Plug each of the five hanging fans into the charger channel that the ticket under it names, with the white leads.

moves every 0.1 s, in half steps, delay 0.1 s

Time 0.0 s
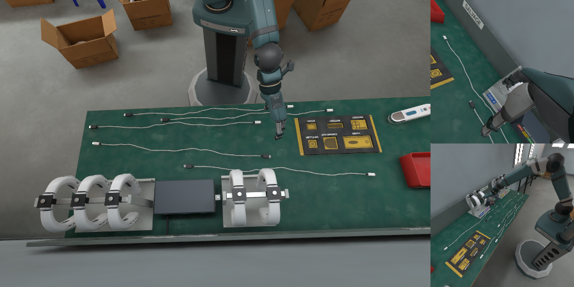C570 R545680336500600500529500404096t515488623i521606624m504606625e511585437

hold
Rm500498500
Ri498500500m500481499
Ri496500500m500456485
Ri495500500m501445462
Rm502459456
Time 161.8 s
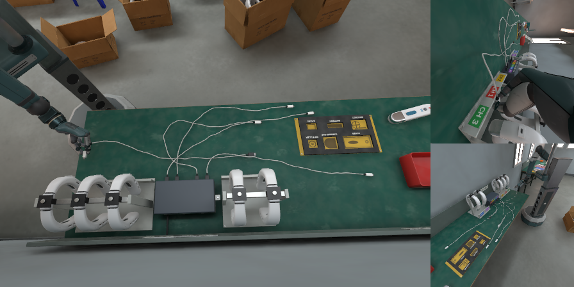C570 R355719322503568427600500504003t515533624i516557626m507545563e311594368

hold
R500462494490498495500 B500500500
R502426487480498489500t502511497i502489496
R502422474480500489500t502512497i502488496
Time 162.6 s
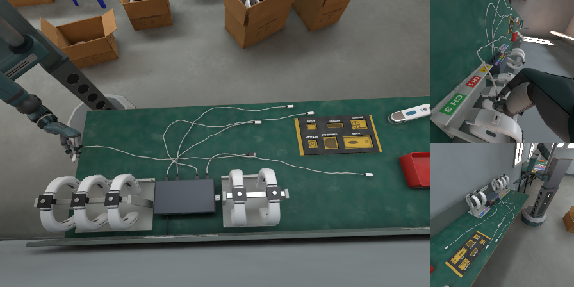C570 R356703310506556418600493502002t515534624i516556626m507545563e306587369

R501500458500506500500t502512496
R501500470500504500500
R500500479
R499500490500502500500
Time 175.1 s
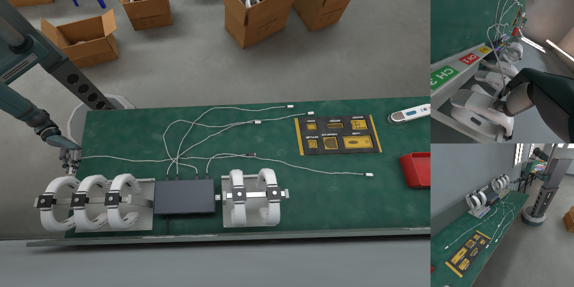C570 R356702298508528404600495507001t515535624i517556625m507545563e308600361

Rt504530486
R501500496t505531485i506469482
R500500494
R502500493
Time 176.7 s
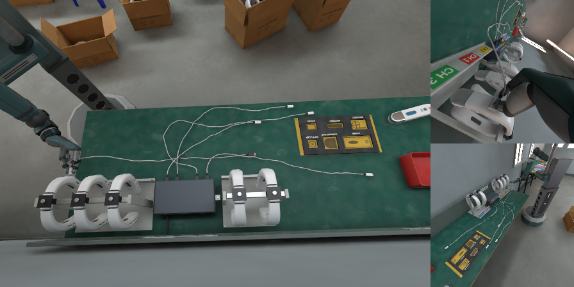C570 R356702298508528404600495506001t516535623i516556625m507545563e308600361

R499502498t504528488i506471485
hold
R501500496
R501500496
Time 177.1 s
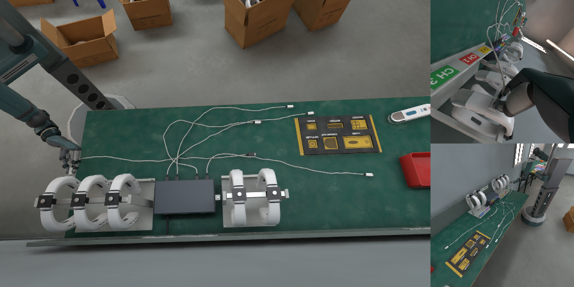C570 R356702298508528404600495506001t516535624i516556625m507545563e308600361

hold
hold
hold
hold
Rt504533484i507468481
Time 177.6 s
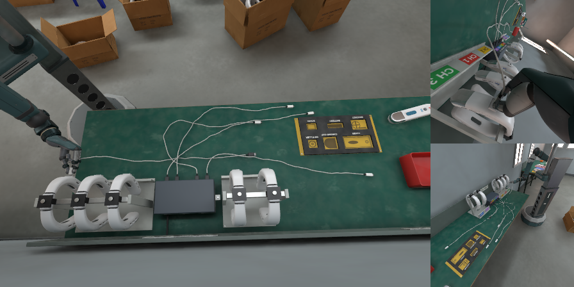C570 R356702298508528404600495506001t516535623i516556625m507545563e308600361

Rt505536482i508465479
R500500494t505536481i508464478
R501500491t505537481
R501500489
R502502485
R501502483500502500500
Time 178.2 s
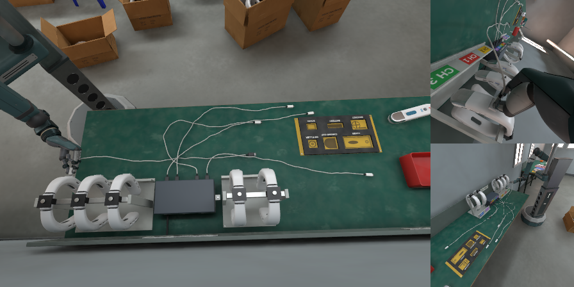C570 R356702298507528404600495506000t516535623i516556625m507545563e308600361

R501502483
hold
hold
hold
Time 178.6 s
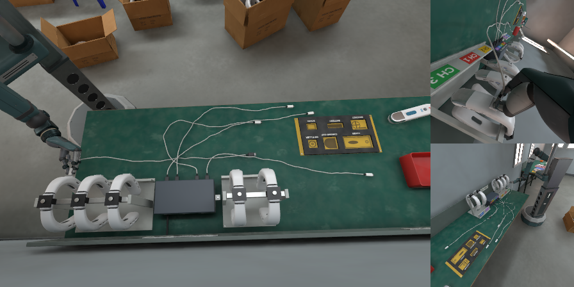C570 R356703297507528404600495506000t516535623i516556625m507545563e308600360

hold
R503500484
R503500482t505538479i509462475
R502502480t505539478i509461474
R502502480
R503502482
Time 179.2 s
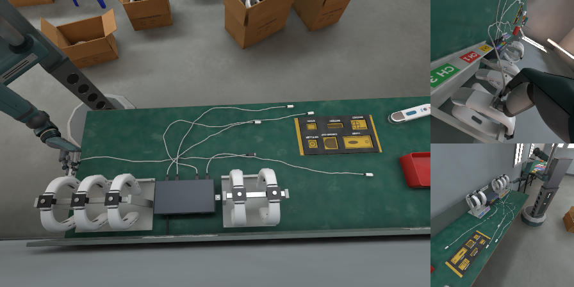C570 R355703296507528404600495505000t516535623i516556625m507545563e308600360

hold
R502502480
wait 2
R502502487
R501500491
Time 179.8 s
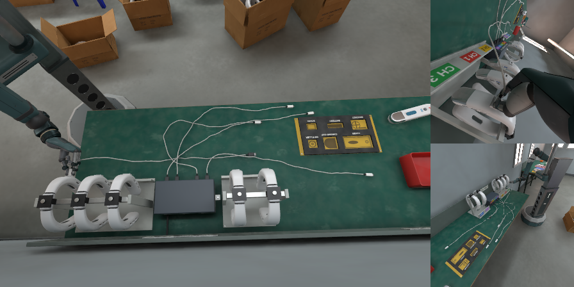C570 R355703296507528404600495505000t516535623i516556625m507545563e308600360

R502500493
R501500497498500501500
R501500502
R500498506500500500500
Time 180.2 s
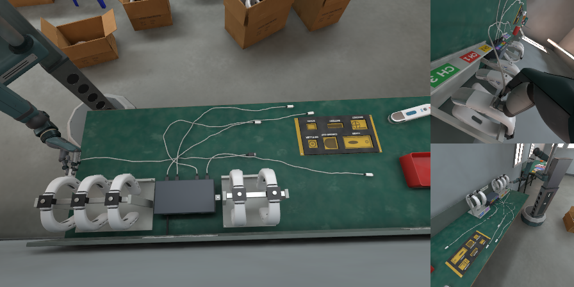C570 R355703296507527404600495506000t515535623i516556625m507545563e308600360

hold
R499498504500500500500t505536481i508464478
Rt506539478i509461474
R499498504
hold
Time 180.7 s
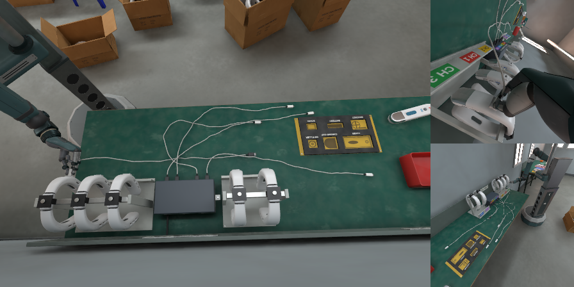C570 R356702296507527404600495506001t515535623i516556625m507545563e308600361

R501500502
R498500501t504531486i506469483
Rt501511497i502489496
R500500500t500499500i500501500
Rt500497500i499503500
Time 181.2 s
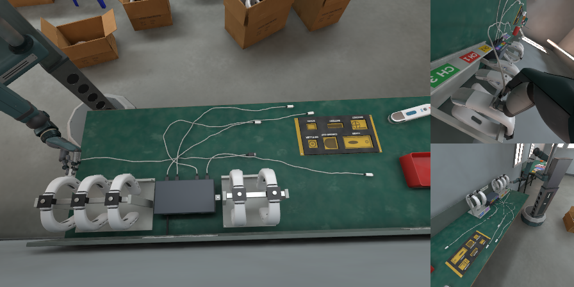C570 R356703297507527404600495506002t515534624i516556625m507545563e308600361

Rt500496499i499505499
Rt500494500i499508500m500498503
Rm500499504
Rt500498501m500499507
